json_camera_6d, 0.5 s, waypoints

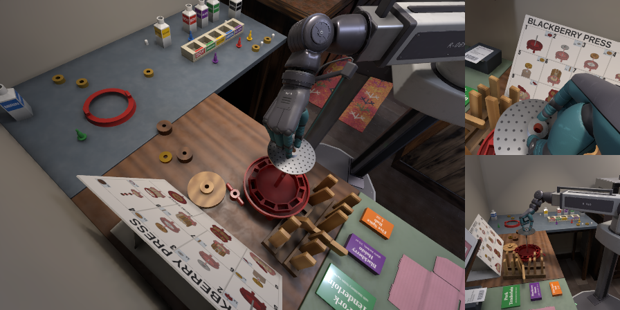R 137 -14 513, 24 71 66, -65 63 -44, 4, tips 15 29 121, 15 64 123, 7 32 76, -8 29 72, -16 29 63. Base. Camera 641, 10 -52 -85
{"arm": {"position": [0.137, -0.014, 0.513], "rotation": [0.725, 0.324, -0.608, -0.646, 0.625, -0.437], "gripper": 0.004, "thumb": [0.015, 0.029, 0.121], "index": [0.015, 0.064, 0.123], "middle": [0.007, 0.032, 0.076], "ring": [-0.008, 0.029, 0.072], "little": [-0.016, 0.029, 0.063]}, "base": [0.000, 0.000, 0.000]}

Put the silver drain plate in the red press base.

{"arm": {"position": [0.141, 0.002, 0.516], "rotation": [0.744, 0.296, -0.599, -0.620, 0.638, -0.456], "gripper": 0.000, "thumb": [0.016, 0.041, 0.118], "index": [0.017, 0.053, 0.121], "middle": [0.007, 0.032, 0.076], "ring": [-0.009, 0.029, 0.069], "little": [-0.015, 0.029, 0.064]}, "base": [0.000, 0.000, 0.000]}
